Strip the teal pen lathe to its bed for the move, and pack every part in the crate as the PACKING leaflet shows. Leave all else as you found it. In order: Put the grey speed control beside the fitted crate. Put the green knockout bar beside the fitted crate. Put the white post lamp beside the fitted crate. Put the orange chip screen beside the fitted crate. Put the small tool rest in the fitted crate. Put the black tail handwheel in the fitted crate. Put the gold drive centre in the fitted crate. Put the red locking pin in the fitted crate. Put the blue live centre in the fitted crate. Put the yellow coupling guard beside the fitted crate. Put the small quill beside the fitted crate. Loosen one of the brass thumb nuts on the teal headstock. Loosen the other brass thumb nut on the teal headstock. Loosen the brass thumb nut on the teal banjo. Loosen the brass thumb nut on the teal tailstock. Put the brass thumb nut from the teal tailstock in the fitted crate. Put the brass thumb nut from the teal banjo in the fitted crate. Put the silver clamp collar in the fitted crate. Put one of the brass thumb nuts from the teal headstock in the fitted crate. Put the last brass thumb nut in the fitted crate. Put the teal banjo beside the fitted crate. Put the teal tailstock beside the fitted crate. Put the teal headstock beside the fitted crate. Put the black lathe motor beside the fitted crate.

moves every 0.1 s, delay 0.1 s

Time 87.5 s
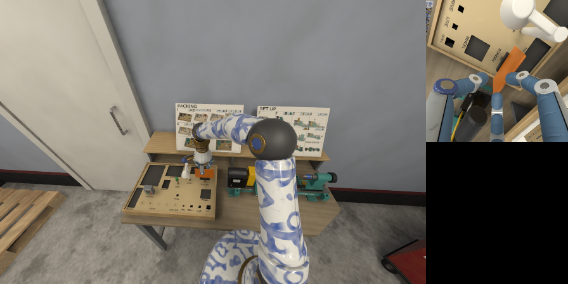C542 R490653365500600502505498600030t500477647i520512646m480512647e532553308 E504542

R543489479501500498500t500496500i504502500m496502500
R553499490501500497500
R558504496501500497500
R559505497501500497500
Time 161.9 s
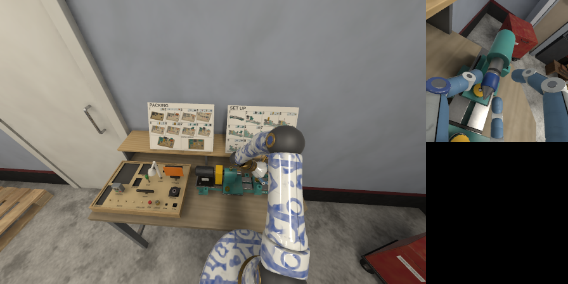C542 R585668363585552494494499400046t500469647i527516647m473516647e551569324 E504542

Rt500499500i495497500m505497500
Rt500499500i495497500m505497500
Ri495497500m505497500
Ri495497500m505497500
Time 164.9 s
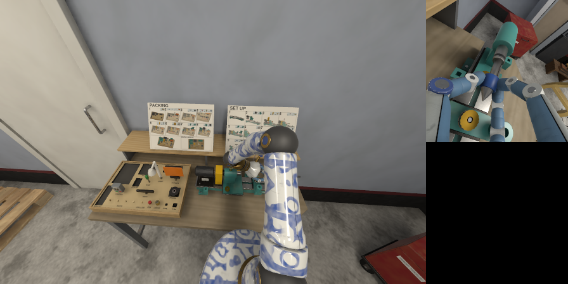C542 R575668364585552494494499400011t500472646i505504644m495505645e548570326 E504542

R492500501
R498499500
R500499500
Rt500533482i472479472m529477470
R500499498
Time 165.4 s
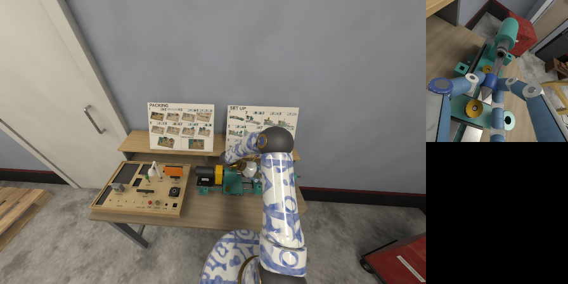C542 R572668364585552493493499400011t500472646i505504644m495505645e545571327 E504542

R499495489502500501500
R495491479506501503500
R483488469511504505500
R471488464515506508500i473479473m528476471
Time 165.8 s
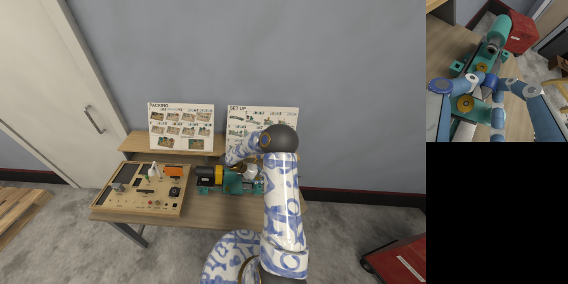C542 R569665356583555496491507401011t500472646i505504644m495504645e545564321 E504542

R459492471518507510500
R450498481520508511500
R445503490520509511500
R444504493519509511500
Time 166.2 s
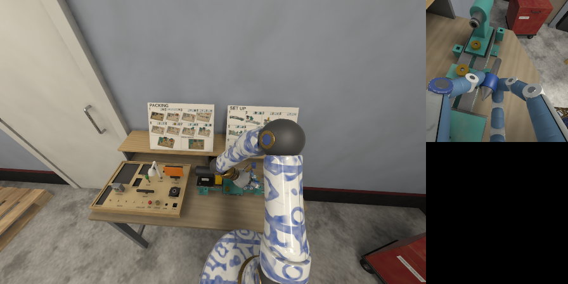C542 R552664348575566504480529407011t500472646i505504644m494504645e541557314 E504542

R444505494519509512500e483498496
R444505494519509512500e483500497
R445505494518510513500t500533481i474479474m527476471
R445505495517510514500
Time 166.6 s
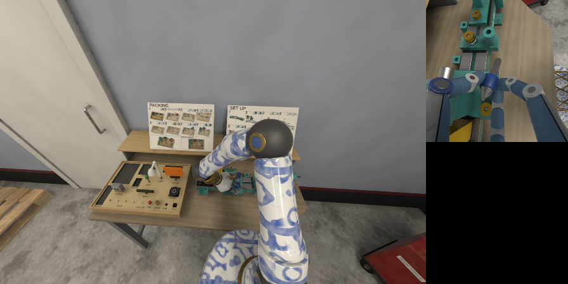C542 R526666345564575516459551424011t500472646i505504644m494504645e531555311 E504542

R445505495516510514500
R445505495515511515500
R445505494514511516500
R445505494514511516500i475479475m526476472
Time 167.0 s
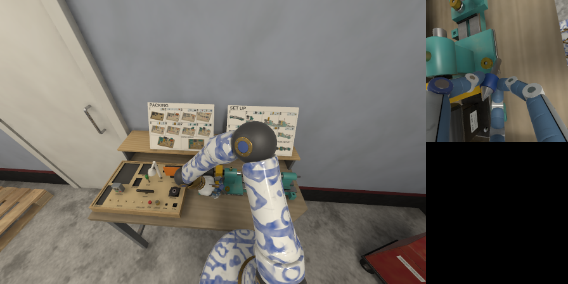C542 R505669344552582524440555442011t500472646i505504644m494504645e524556310 E504542

R446505494514511515500
R446505495514511516500
R446505495512511517500e479508499
R446504494511512518500e480509499
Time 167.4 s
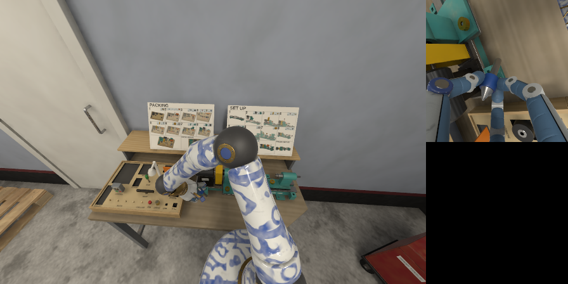C542 R482671341538586534421549464011t500472646i505504644m494504645e514558308 E504542

R446505495510512518500
R446505495509512519500
R446505495509512519500t500534480i476479476m525475473
R447504495509512519500
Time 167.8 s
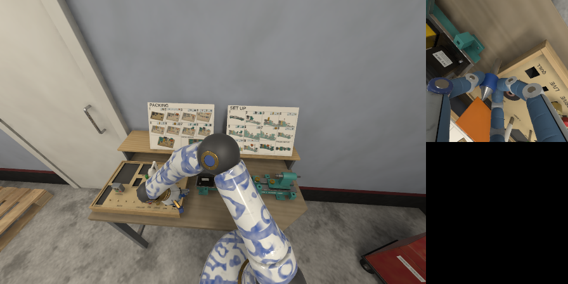C542 R458674339522588541406530486011t500472646i505504644m494504645e505562308 E504542

R450505495508511517500
R457505496507509515500
R472508498505506510500
R485511499503503506500
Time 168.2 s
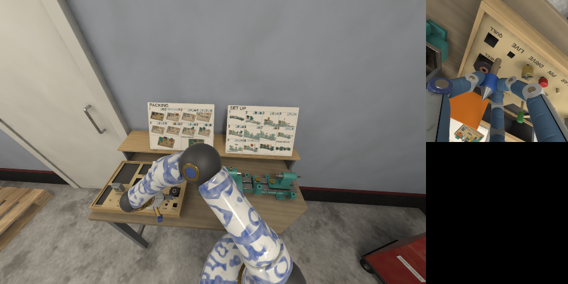C542 R437677337508587549400507504011t500472646i505503644m494504645e493568304 E504542

R495508500i477479477m524475473
hold
hold
hold
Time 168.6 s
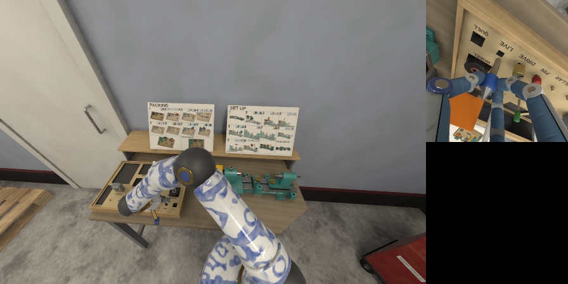C542 R435679337507586550400505505011t500472646i505503644m494504645e491570304 E504542

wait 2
R501502500t500535479i478479478m524475474
R501505499
R501506498
R500504498
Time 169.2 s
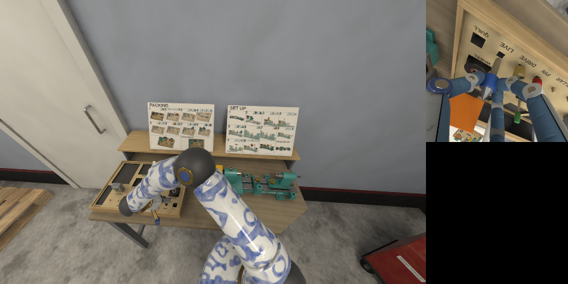C542 R436681337507587550400505505011t500472646i505503644m494504645e491571304 E504542

R500502499
Ri478478479m523474475
hold
hold
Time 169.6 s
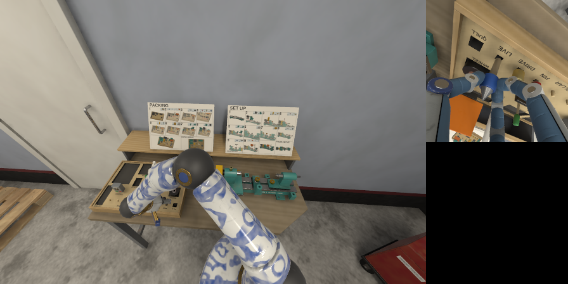C542 R436682337507586550400505505011t500472646i505503644m494504645e490571304 E504542

R501500500
hold
R501502499
R500503499i480479480m523474475
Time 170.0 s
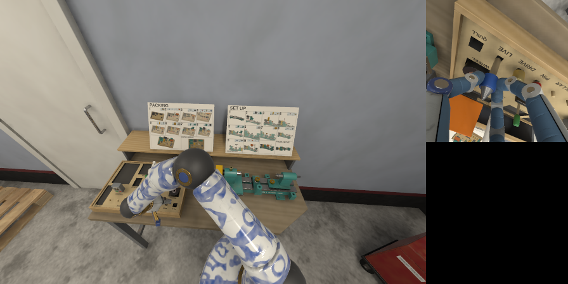C542 R436682337507586550400505505011t500472646i505503645m494504645e490571304 E504542

R500504500
R500503500
hold
hold
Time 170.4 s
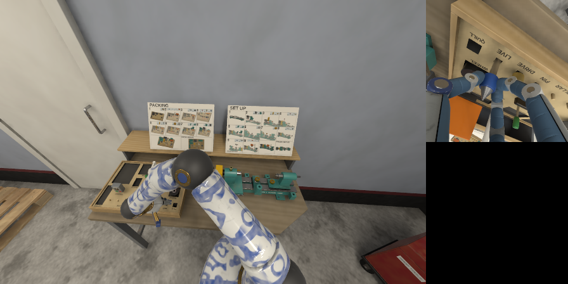C542 R436683337507586550400505505011t500472646i505503645m494504645e490572304 E504542

R501500500
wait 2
Ri481478480m522474475
R500504500e500504505
R500511500e497509506
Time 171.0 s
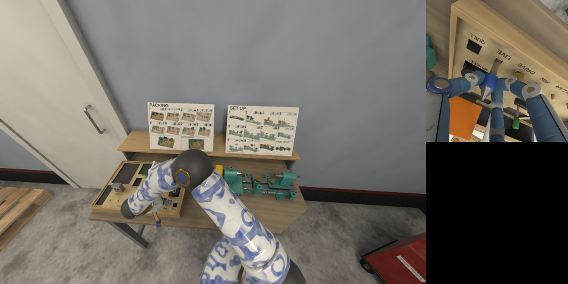C542 R436684337507586550400505505011t500472646i505503645m494503645e489573305 E504542

R500516500e495510504
R500517499
R501512500t500536478i482478481
R501506500
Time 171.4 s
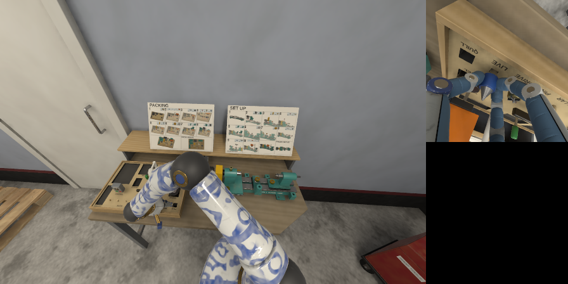C542 R436690337507586550400505505011t500472646i505503645m494503645e487576306 E504542

hold
hold
R501499500t500520491i489490492m513486489
R502499500t500500501i499500500m501500500
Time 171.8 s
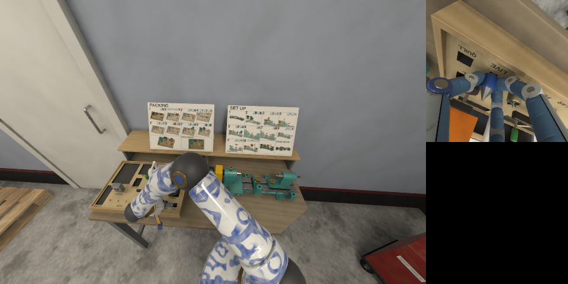C542 R436691337507586550400505505012t500472646i505503645m494504645e487577306 E504542

R503498500t500499500i501500500m499500500
R504498500t500499500i502500500m499500500
R504499500t500498499i502499499m499499499
R504499500t500497500i502499499m498499499
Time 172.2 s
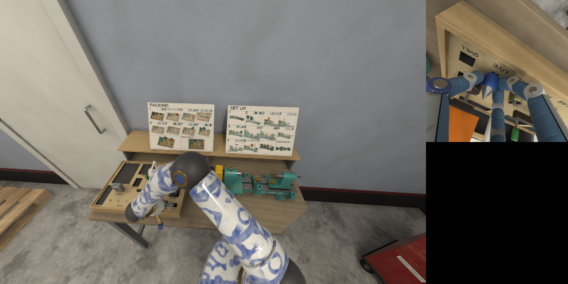C542 R437690336507586550400505505017t500470646i507506646m492507647e488576306 E504542

R505498500t500498500i503499499m497498499
R505498500t500501500i503498499m497498499
Rt500503500i502497499m498496499
Rt500504500i500495499
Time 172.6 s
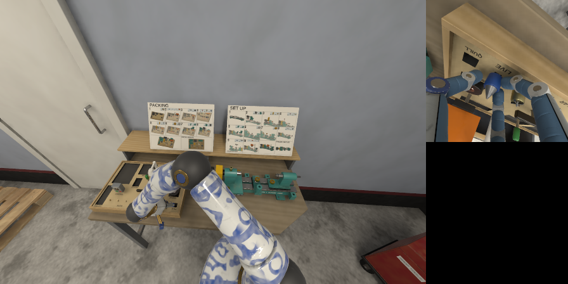C542 R438690336507587550400505505024t500469646i511509646m488509646e488575306 E504542

Rt500504500m500495498
Rt500504500i499494499
R502498500t500504500i499493498m501495498
R502489499t500504500m502495498
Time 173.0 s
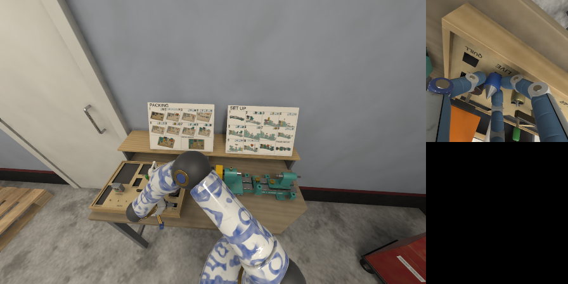C542 R438690336507587550400505505020t500474646i511508646m487507646e488575306 E504542

R502477497500500500500i498493498m503495498
R502467496t500503499i496493497
R500464497t500502500i497498499m502501501
R499470498t500495501i510509502m490508502
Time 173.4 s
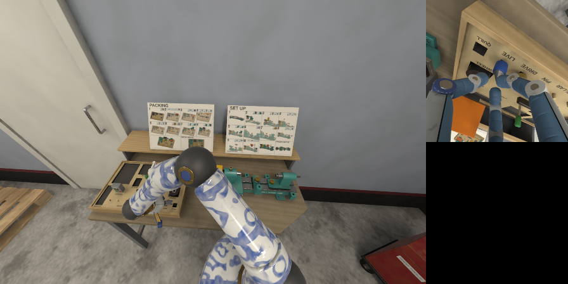C542 R438680335506587550400504505013t500477646i510501644m489503644e491570304 E504542

R500479500t500488501i520515503m481513502
R500489500t500484500i524517502m478514501
Rt500482500i522514501m479513501
Rt500482500i519512500m481511500
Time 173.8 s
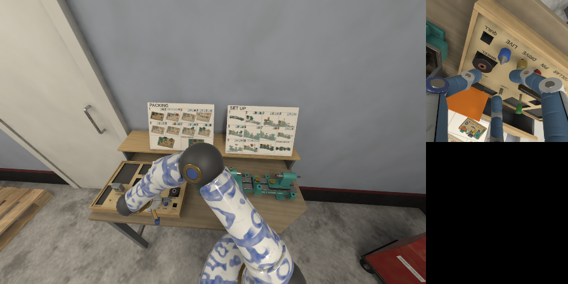C542 R438672335506587550400505505052t500464647i529516647m471516647e495565302 E504542

Rt500482500i517510500m483510500
Rt500483500i516510500m483510500
Rt500483500i516509500m484510500
Rt500487500i512507500m488507500
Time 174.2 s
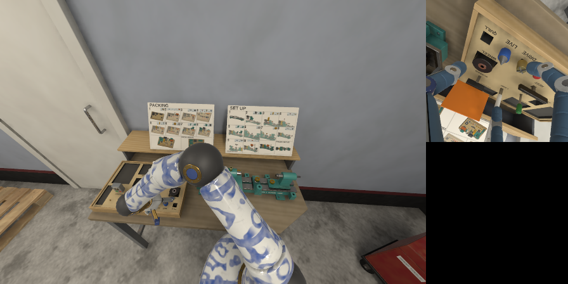C542 R438672335507587550400505505101t500441647i550529647m449529647e495565302 E504542

Rm493504499
hold
B500501500
B500505500
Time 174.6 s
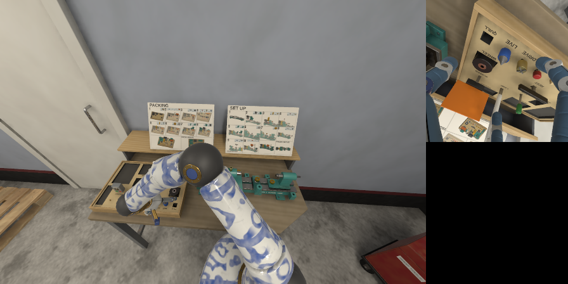C542 R438672335507587550400505505121t500431647i559534647m440534647e495565302 E504542

B500512500
B500520500
B499527501
B499532501
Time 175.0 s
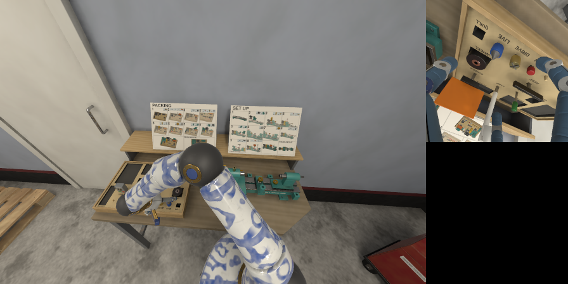C542 R438672335506587550400505505122t500431647i559534647m440535646e496565302 E504542

R500500500 B499537501
B500541500
B500544500
B499545501
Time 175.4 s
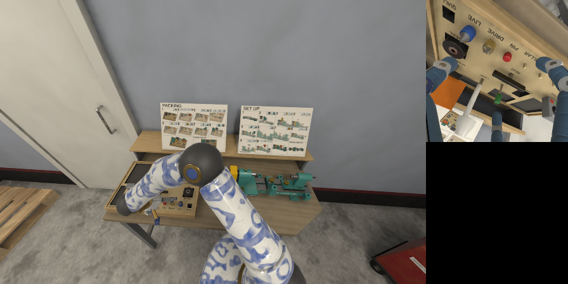C542 R438672335507587550400505505122t500431647i559534647m440535646e497565302 E504542

B499544501
B499542501
B500539501
B500536500
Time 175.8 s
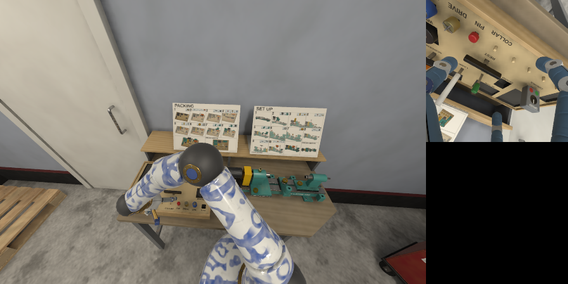C542 R438672335507587550400505505122t500431647i559534647m440535646e497565302 E504542

B499531500
B499525500
B500518501
B500511500
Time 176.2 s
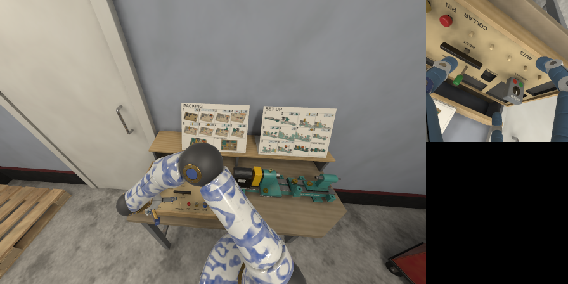C542 R438672335507587550400505505122t500431647i559534647m440535646e496565302 E504542

hold
hold
hold
hold
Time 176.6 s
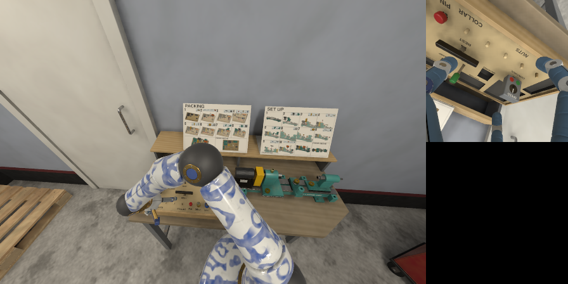C542 R438672335507587550400505505122t500431647i559534647m440535646e495565302 E504542

hold
hold
hold
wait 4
R501488500499502501500
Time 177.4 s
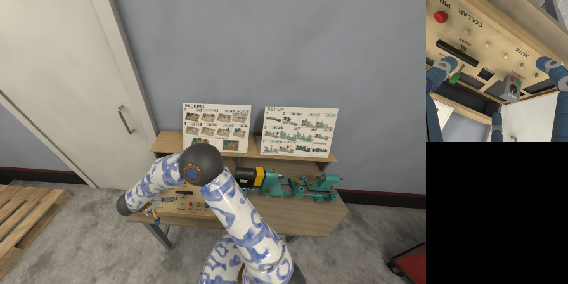C542 R438672335507587550400505505122t500431647i559534647m440535646e495565302 E504542

R504476501499504502500
R512463504498508504500
R521458507497511506500
R534464511496515508500
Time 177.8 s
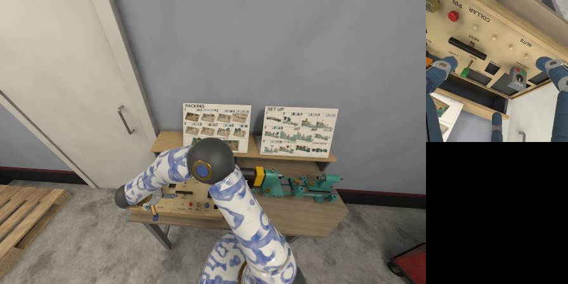C542 R443659336507588546401499516122t500431647i559534647m440535646e504556299 E504542

R544475514495516508500
R550486517494517508500
R553494518495517508500
R553498517495517507500
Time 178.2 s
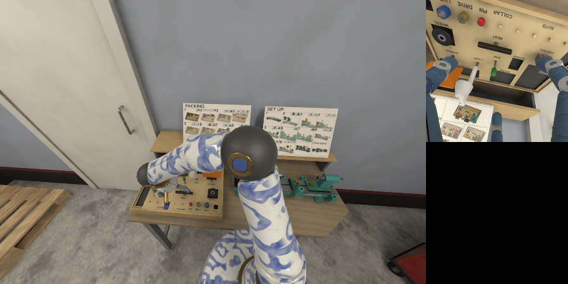C542 R460652342506592539407490536122t500431647i559534647m440535646e517548295 E504542

R553498517495516507500
R554499517495516506500
R554499517495517506500
R553499517495517505500
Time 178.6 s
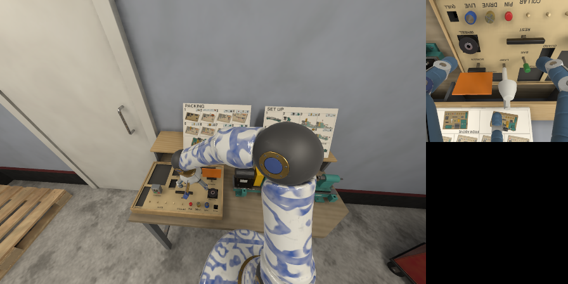C542 R485652350504595530423484561122t500431647i559534647m440535646e532542289 E504542

R553498518495517505500
R554498517494517505500
R553499517494517505500e521500502
R553499517495518504500e521502505
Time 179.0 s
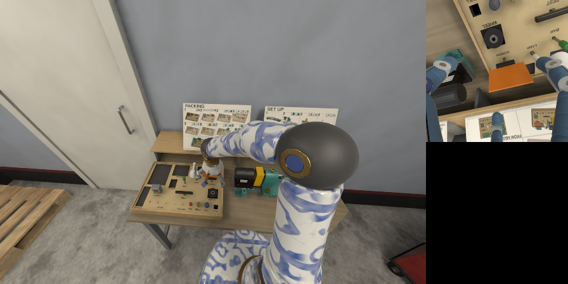C542 R508651357503598522442484580122t500431647i559534647m440535646e540541288 E504542

R553499517495518503500e519503506
R553498517495517503500
R554499517495517503500
R554499517495518503500
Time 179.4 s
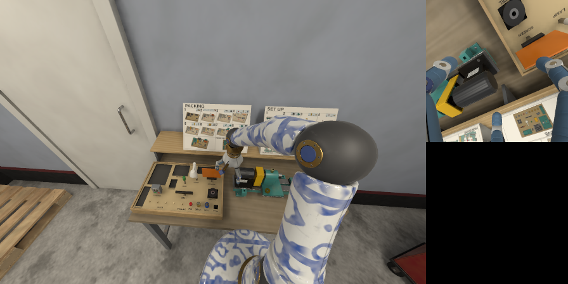C542 R527650363502599514462488592122t500431647i559534647m440535646e547542290 E504542

R553499517495518502500
R553499517494518501500
R553499517494517501500
R549499515495516501500
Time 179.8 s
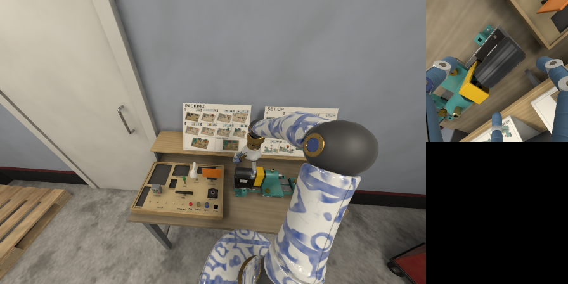C542 R553650371501600504491496599122t500431647i559534647m440535646e557547298 E504542

R542500513496514501500
R528505509498509501500
R515510505499505500500
R505507502
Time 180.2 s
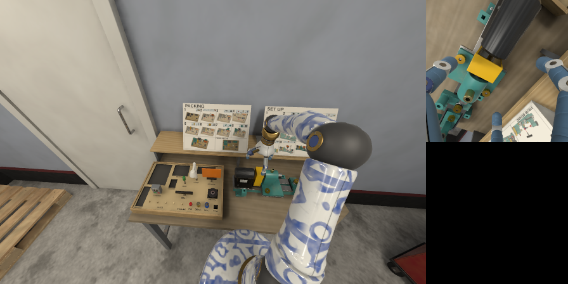C542 R565652375500600500505500600122t500431647i559534647m440535646e561551302 E504542

hold
hold
hold
R500508500501500500500
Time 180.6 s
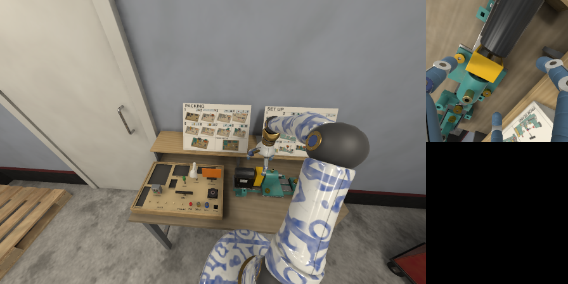C542 R566653375500600500506500600122t500431647i559534647m440535646e562552303 E504542

R500515501501500501500
R500518501501500501500
R500517501
R499515500
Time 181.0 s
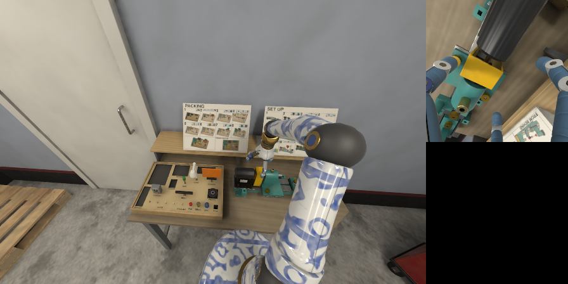C542 R566659375499600501506499600122t500431647i559534647m440535646e563553305 E504542

R499512500
R500507500
hold
hold
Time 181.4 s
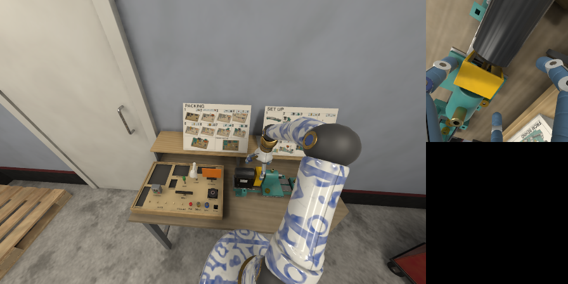C542 R566663375499600501506499600122t500431647i559534647m440535646e564555307 E504542

Rt500504499i499499499m503498500
Rt500506499i497498499m505497500
Rt500505500i497498500
Ri495498500m505497500
Rt500501500i495497500m505497500
Rt500502500m505497500
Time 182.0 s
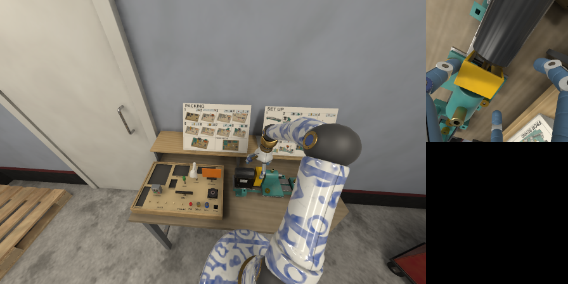C542 R566663375499600501506499600111t500436646i556532647m445532646e564555307 E504542

Rt500503500i496497500m505497500
Rt500503500i495497500m505497500
Rt500504500m505497500
Rt500498500i495498500m505497500
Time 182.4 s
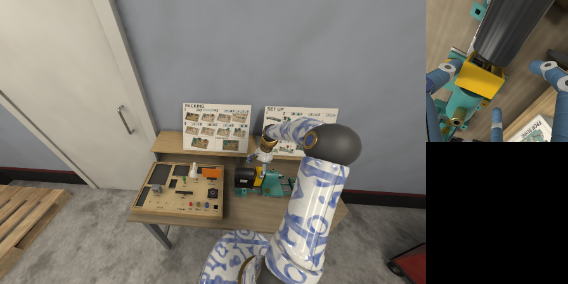C542 R566663375499600501506499600099t500439646i549528646m452528646e564555307 E504542

Ri495498500m505497500
Ri495497500m505497500
Ri496497500m505498500
Ri496497500m504498500
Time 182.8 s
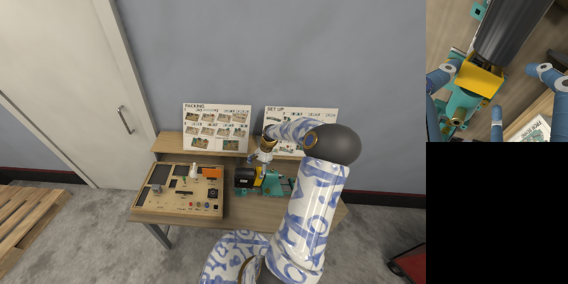C542 R566663375499600501506499600093t500437646i545526646m457525646e564555307 E504542

Ri496497500m504498500
Ri496498500m504497500
Ri496498500m504497500
Ri496498500m504497500
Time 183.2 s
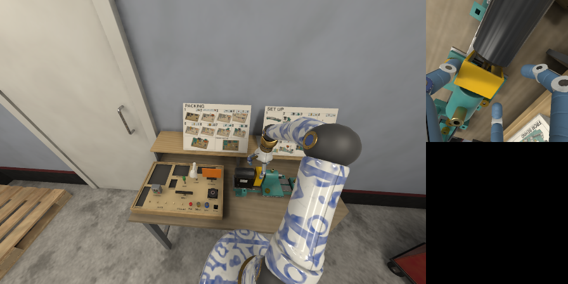C542 R566663375499600501506499600086t500437646i540523646m462522646e564555307 E504542

Ri496498500m504498500
Ri496498500m504498500
Ri496498500m504498500
Ri496498500m504498500
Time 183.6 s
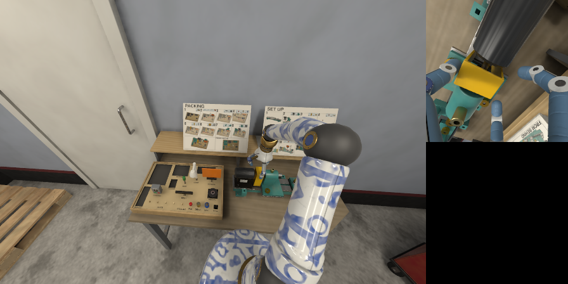C542 R566663375499600501506499600080t500437646i536521646m466519646e564555307 E504542

Ri496498500m504498500
Ri496497500m504498500
Ri496497500m504498500
Ri496498500m504498500
